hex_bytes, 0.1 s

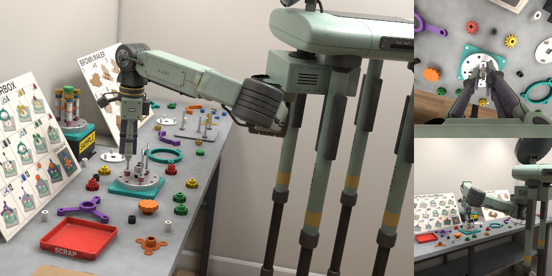R -156 497 1352, 1 100 -1, -19 1 98, 13. Base. Camera 600, 3 31 95, 99 -10 0

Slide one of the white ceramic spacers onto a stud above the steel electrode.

8028028717FA811800CE5800800800
